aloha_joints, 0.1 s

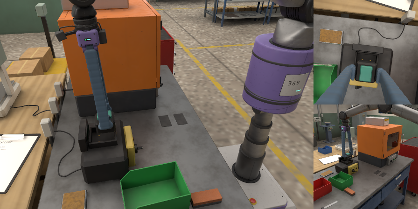R joints 75 64 45 1 73 15, 278 -902 216, 0 5 -100, -100 0 0, 71. Torso joints 350. Camera 975 -858 700, -82 17 -55, 20 98 0
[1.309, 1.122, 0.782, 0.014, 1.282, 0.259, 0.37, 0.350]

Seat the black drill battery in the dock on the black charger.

[1.312, 1.168, 0.709, 0.014, 1.303, 0.256, 0.32, 0.350]
